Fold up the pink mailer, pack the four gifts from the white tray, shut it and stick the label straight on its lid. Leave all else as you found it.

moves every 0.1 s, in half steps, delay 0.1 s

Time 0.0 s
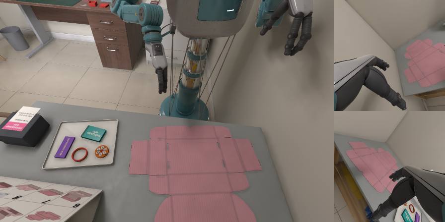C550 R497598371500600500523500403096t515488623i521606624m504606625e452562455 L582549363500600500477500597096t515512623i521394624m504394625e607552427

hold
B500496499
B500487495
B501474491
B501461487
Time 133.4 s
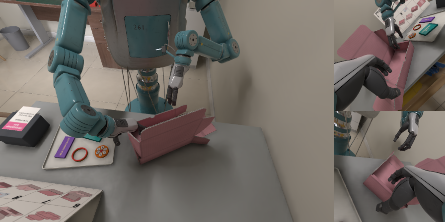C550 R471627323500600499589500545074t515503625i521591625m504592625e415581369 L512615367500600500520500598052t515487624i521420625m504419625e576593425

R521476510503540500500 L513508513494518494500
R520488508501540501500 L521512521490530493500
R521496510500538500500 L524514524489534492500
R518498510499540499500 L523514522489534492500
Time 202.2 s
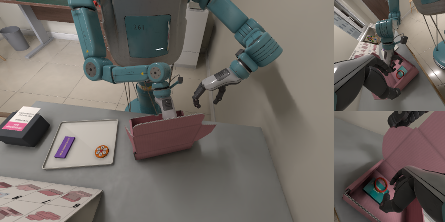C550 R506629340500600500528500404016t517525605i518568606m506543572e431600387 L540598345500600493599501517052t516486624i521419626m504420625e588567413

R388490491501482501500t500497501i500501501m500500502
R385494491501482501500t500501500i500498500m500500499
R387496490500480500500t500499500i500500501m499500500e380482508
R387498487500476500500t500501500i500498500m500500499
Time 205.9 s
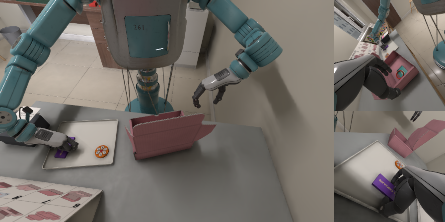C550 R405647319499600500600501493029t516516607i516578608m506543574e377581385 L540598345500600493599501517052t516486624i521419626m504420625e588567413

R499500501
Rt501505500i501495500
R501500501i501495500
Rt500499500i500499500
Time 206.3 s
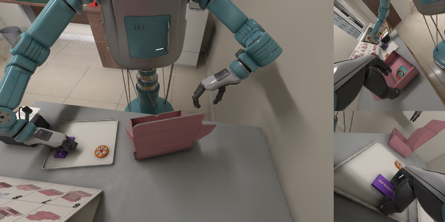C550 R405647319499600500600501493023t516520607i517572608m506543574e377580385 L540598345500600493599501517052t516486624i521419626m504420625e588567413

Rt500501499i500498499m500500499
R500500500500500500500t500504498i500496498m500500497
R500502500t500506498
Rm500500497
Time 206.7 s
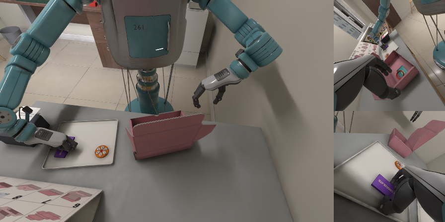C550 R405647320499600500600501493022t516520606i517571607m506543572e376580385 L540598345500600493599501517052t516486624i521419626m504420625e588567413

R500502500t501506499i501493498m500500497
Rm500500497
Rm500500497
hold
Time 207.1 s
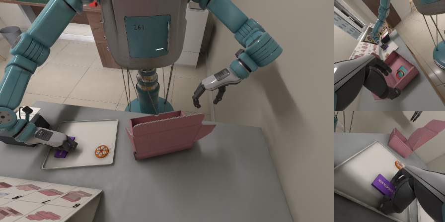C550 R405647319499600500600501493021t517521607i517571607m506543568e376580385 L540598345500600493599501517052t516486624i521419626m504420625e588567413

Rm500500497
hold
R500500500m500500497
R500484500
R500462500500500497500
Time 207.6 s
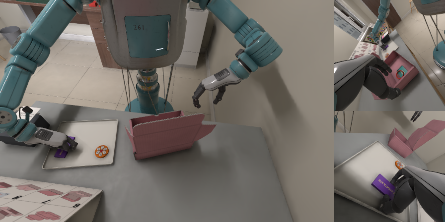C550 R405647320499600500600501493021t517521607i517571607m506543565e377580385 L540598345500600493599501517052t516486624i521419626m504420625e588567413

R500436500t500506498m500501498
R504422501
R524422507500510500500
R547434512500524500500
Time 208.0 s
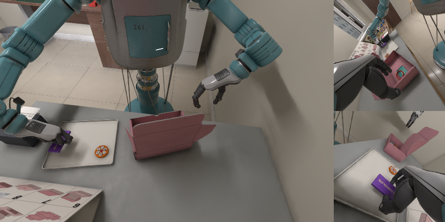C550 R406633320500600500600500492022t517521607i517571607m506544563e372577387 L540598345500600493599501517052t516486624i521419626m504420625e588567413

R564458518501532499500
R572480520501534499500
R574492522501536499500e486496517
R574496522501538499500
